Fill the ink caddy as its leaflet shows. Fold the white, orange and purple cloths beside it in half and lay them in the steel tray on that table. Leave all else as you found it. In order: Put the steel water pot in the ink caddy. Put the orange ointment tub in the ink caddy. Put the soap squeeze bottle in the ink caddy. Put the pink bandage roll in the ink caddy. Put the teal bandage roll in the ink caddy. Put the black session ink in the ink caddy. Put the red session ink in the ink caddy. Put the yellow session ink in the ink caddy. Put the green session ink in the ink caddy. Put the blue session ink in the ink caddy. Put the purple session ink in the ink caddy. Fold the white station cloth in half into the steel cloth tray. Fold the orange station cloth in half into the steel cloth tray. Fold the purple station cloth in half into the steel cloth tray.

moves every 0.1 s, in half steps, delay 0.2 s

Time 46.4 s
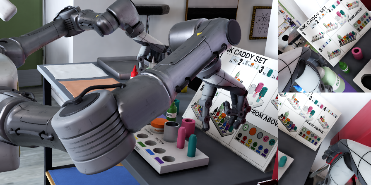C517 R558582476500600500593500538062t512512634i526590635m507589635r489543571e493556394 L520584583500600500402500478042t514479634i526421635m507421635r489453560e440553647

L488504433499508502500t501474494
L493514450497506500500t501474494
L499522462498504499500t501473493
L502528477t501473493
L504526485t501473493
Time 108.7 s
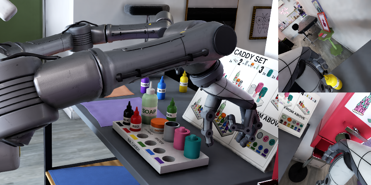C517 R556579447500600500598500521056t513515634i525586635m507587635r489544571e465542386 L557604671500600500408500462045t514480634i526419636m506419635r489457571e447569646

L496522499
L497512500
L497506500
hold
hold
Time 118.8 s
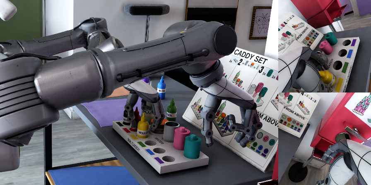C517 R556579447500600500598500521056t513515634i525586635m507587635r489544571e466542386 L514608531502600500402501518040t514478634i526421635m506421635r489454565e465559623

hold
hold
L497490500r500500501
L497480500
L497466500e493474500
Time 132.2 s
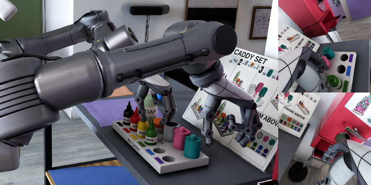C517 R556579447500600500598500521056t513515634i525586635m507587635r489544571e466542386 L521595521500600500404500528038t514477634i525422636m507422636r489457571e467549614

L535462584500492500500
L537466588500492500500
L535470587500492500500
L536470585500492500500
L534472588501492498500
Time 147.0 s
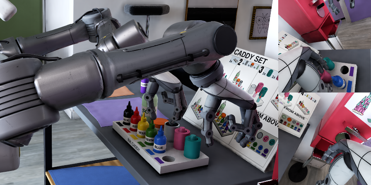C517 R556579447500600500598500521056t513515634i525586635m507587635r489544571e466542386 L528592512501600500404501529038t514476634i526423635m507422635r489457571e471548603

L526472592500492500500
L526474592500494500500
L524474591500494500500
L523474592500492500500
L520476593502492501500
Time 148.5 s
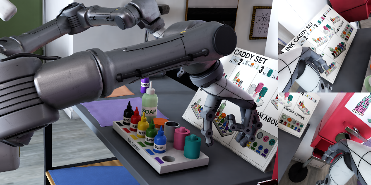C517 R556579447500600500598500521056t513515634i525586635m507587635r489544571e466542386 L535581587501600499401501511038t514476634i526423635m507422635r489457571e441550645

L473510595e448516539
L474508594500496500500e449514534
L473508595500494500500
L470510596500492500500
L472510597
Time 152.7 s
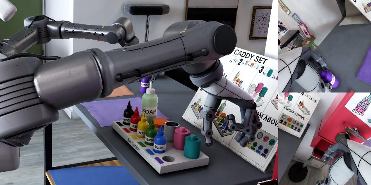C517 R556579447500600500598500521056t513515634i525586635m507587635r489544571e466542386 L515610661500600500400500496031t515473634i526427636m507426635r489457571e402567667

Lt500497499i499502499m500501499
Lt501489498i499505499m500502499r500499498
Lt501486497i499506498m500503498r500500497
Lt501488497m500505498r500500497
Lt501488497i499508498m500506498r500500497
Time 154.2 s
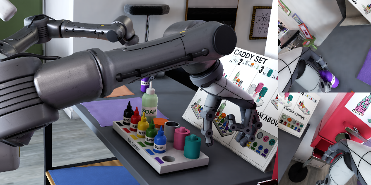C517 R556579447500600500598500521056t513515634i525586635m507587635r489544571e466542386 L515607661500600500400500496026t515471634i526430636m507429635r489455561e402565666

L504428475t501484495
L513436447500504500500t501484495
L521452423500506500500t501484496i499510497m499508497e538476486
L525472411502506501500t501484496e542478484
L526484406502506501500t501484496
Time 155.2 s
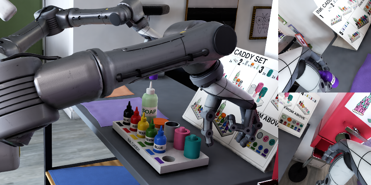C517 R556579447500600500598500521056t513515634i525586635m507587635r489544571e466542386 L524587631500600500400500503025t515471634i526430636m506430635r489453560e416556660

L526488406500508500500t500483496e557486468
L524488405498508499500t500483496e557484465
L524488405498508499500t500483495
L524490405498508499500t500483495
L527488405501506498500t500483495
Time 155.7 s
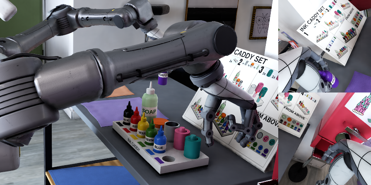C517 R556579447500600500598500521056t513515634i525586635m507587635r489544571e466542386 L531584606500600500400500509025t515472634i526430636m506430635r489453560e431553653

L526488406501506498500t500483496
L524488405498508499500t500483496
L522488404498508499500t500483495e554486445
L520488404498506499500t500483495
L515490404498506499500t500483495
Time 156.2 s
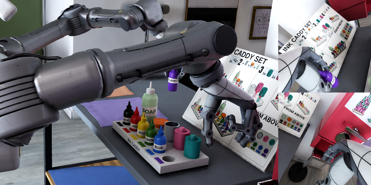C517 R556579447500600500598500521056t513515634i525586635m507587635r489544571e466542386 L539582581500600500401500516025t515472634i526430636m506430635r489453560e446551641

L511494403500508497500t500483495
L504494402500508497500t500483496
L496494402500506497500t500483496
L489496402498506499500t500483496e533486440
L485500401498508499500t500483495
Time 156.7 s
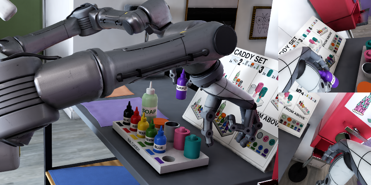C517 R556579447500600500598500521056t513515634i525586635m507587635r489544571e466542386 L543580553500600500403500522025t515472634i526430636m506430635r489453560e460547623

L479500402498508499500t500483495
L475500404498506499500t500483495
L474502405498506499500t500483495
L472502404498506499500t500483496
L472502404498506499500t500483496
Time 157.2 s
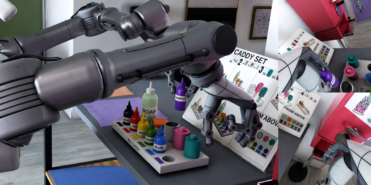C517 R556579447500600500598500521056t513515634i525586635m507587635r489544571e466542386 L540580530501600499404501528025t515471634i526430636m506430635r489453560e466544611

L472504404498508499500t500483496e520490430
L475504404498508499500t500483495
L477520420t500483495
L484544445498504499500t500483495
L490562473t500483495
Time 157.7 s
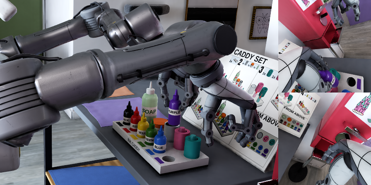C517 R556579447500600500598500521056t513515634i525586635m507587635r489544571e466542386 L534582504501600499406502533025t515472634i526430636m506430635r489453560e471542595

L494562491t500483496
L496554499t500483496
L494544501t500483496
L497532500t500483495
L499522502t500483495
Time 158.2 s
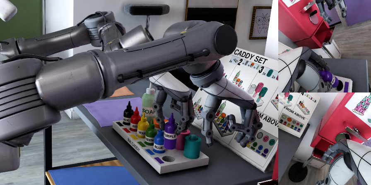C517 R556579447500600500598500521056t513515634i525586635m507587635r489544571e466542386 L532596496502600498406502535025t515472634i526430636m506430635r489453560e475550591

L497512500t500483495
Lt500483495
Lt500483496
Lt499483496
Lt499483496
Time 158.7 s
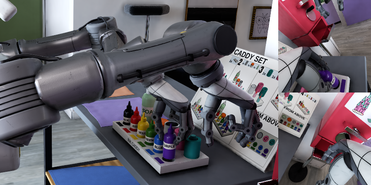C517 R556579447500600500598500521056t513515634i525586635m507587635r489544571e466542386 L532601496502600498406502535025t515471634i526430636m506430635r489453560e476553591

L498498503t499483495
L499500504t499483495
L500506503t499483495
L500514503t499483496
L499518502t499483496
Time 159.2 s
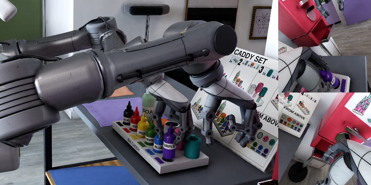C517 R556579447500600500598500521056t513515634i525586635m507587635r489544571e466542386 L532602497502600498406502535025t515472634i526430636m506430635r489453560e476553591

L496518502t499483496e502506497
L497516500t499483495m500506498
L497514500t499483495
L497512500t499483495
L497506500t499483495
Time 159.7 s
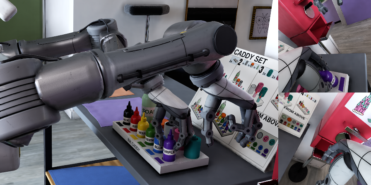C517 R556579447500600500598500521056t513515634i525586635m507587635r489544571e466542386 L532607497502600498406502535025t515471634i526430636m507430635r489453560e477556592

L497502500t499483495
Lt499483495
Lt499483495
Lt499483495
Lt499483495
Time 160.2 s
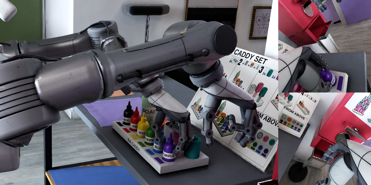C517 R556579447500600500598500521056t513515634i525586635m507587635r489544571e466542386 L532608497502600498406502535026t515472634i526430636m507430635r489453560e477557592

Lt499492498i499505499m500503499
Lt500500501i500501500m500501500
Lt500501500i500499500m500499500
hold
Li500499500m500499500
Lt500501500i500499500m500499500
Lt499504500i500495500m500494500
Lt499505500i499493500r500502505
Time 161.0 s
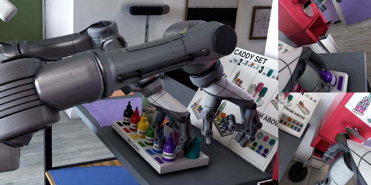C517 R556579447500600500598500521056t513515634i525586635m507587635r489544571e466542386 L532608497502600498406502535029t515474634i526428636m507428635r489453560e477557592

Lt500503500i499495500
Lt500499500r500501506
Lr500501506
Lr500501505
Lr500501503
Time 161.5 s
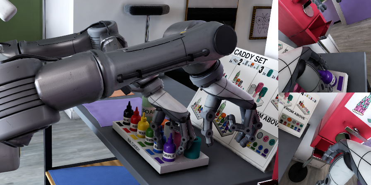C517 R556579447500600500598500521056t513515634i525586635m507587635r489544571e466542386 L532608497502600498406502535039t514477634i525422636m507422635r489455567e477557592

hold
hold
R495498504 L499490502i500501499r500500501
R494496508 L499478502
R490496513 L496462502
R487494518498498499500 L496450502
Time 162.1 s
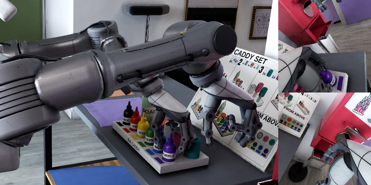C517 R556579447500600500598500521056t513515634i525586635m507587635r489544571e466542386 L532608497502600498406502535038t514476634i525422636m507422635r489456571e477556592

R483494522 L496436502
R481494528500498500500 L492426507502498501500
R479494532 L478426529502492501500
R477492533500498500500 L465434553502488501500e474452538
R477492538500496500500 L454444571500484500500e467456557
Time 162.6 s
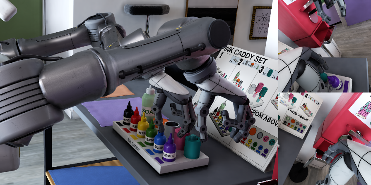C517 R553579452500600500598500522056t513515634i525586635m507587635r489544571e467543387 L532594497501600498406502535037t514476634i525423635m507422635r489456572e475549591

R477492540 L449452577500482500500e465462559
R478492536500498500500 L448458579502482501500e463468559
R476492535500498500500 L448460579503482502500e459466557
R476492535500496500500 L450462580502480504500
R478492536 L450464583502478504500
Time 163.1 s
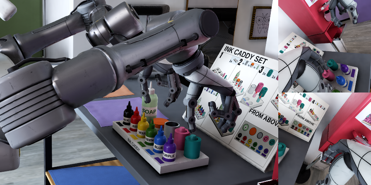C517 R548577461500600500597500524056t513515634i525586635m507587635r489544571e471544387 L521580514502600498402502521037t514476634i525423635m507422635r489456572e466538606

R478492536 L452468587502474501500
R477494538499498502500 L454472588502472501500
R476494535499496502500 L455480589503470502500
R478494536 L458486591503468502500
R476492535500498500500 L462490594502466501500e442482547
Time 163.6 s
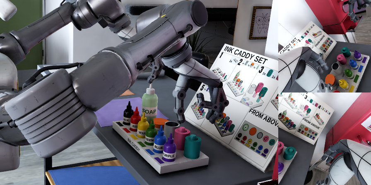C517 R542576471500600500596500526056t513515634i525586635m507587635r489544571e481549390 L508571538501600499400501498037t514476634i525423635m507422635r489456572e450530624

R477494538500498500500 L462494594500464503500
R477492538500496500500 L464496593502462501500
R478494536 L466498592502462501500
R476494535500498500500 L467498590502464501500
R476492535500498500500 L467498590502464501500
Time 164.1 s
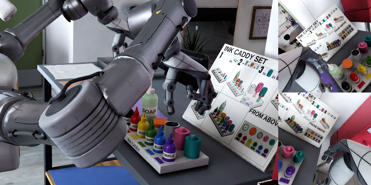C517 R537574480500600500596500529056t513515634i525586635m507587635r489544571e490553394 L500570559501600499405501470037t514476634i525423635m507422635r489456572e438528634

R477492538500496500500 L466500592502462501500
R477494538 L466500592502462501500
R478494536e539502535 L467500590502464501500
R476492535500498500500 L467498590502464501500
R476492535500496500500 L467498590502462501500e437490520
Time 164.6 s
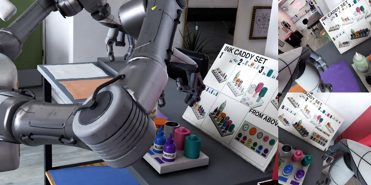C517 R531573490500600500595500531056t513515634i525586635m507587635r489544571e503556403 L491569585501600500421500439037t514476634i525423635m507422635r489456572e421528646

R476494535 L467500590502462501500e432486517
R476494535 L466498592502462501500e440496517
R478494536500498500500e530490540 L466498592502462501500e446506519
R479492537500496500500e521480536 L467498593502464501500e443498512
R478492536e514474531 L467498590500464500500e444498511
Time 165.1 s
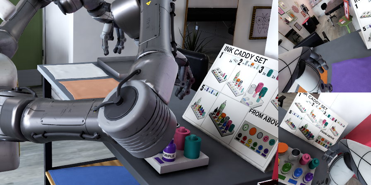C517 R526572498500600500595500532056t513515634i525586635m507587635r489544571e510556410 L483569605500600500442500418037t514476634i525423635m507422635r489456572e407527650

R476492535500498500500e513474532 L465498589501464498500e450498507
R476494535500498500500e516478535 L467500590503462500500e454500505
R476494535500496500500e515480536 L467498590502462501500e461504505
R477494533e510476533 L468498589502464501500e463502502
R479494532500498500500e510480533 L470498583503466500500e468502503
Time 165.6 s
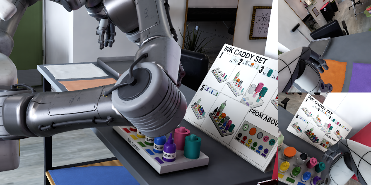C517 R520570508500600500594500535056t513515634i525586635m507587635r489544571e515549420 L474569631500600500475500403037t514476634i525423635m507422635r489456572e390527653

R480494530500498500500e515486534 L471498576503468500500e476506505
R484494525e513488530 L475498566502472501500e482504504
R486496522500498500500e506486522 L479500557502476501500e486498499
R488496516e502486514 L482498547503482500500e490500500
R489496512e500488510 L485498536503486500500e493502502
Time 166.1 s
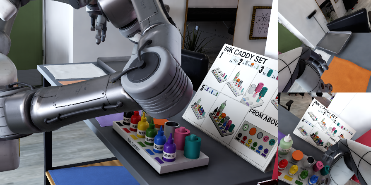C517 R516569515500600499593500536056t513515634i525586635m507587635r489544571e517545427 L468569649500600499500499400037t514476634i525423635m507422635r489456572e384528653

R491496508e501492508 L489498524502490501500
R495498506502498501500 L494498515500492500500
hold
hold
hold
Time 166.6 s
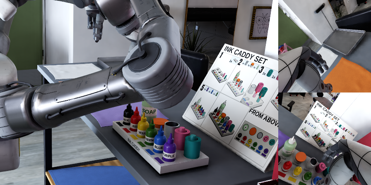C517 R514569519500600500593500538056t513515634i525586635m507587635r489544571e517542430 L465569659500600500513500401037t514476634i525423635m507422635r489456572e381528654

hold
hold
R498500496 L500498497
hold
hold
hold
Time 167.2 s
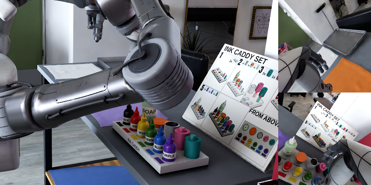C517 R514569518500600500593500538056t513515634i525586635m507587635r489544571e517542429 L465569658500600500513500401037t514476634i525423635m507422635r489456572e381528653

hold
B500505501
B500513503
B500523505
L494502505 B500532507
B500541509
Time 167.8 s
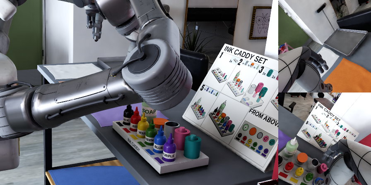C517 R512569523499600500592500539056t513515634i525586635m507587635r489544571e515542435 L462568662500600500514500401037t514476634i525423635m507422635r489456572e378528658

B500549511
B500557513
B500562514
B500567515
B499570516
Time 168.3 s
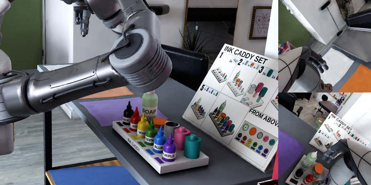C517 R501569548500600500591500542056t513515634i525586635m507587635r489544571e509542456 L445569685500600500517500402037t514476634i525423635m507422635r489456572e365528675

B499572517
B499573517
R497498500 B500572516
B500570516
B500567515
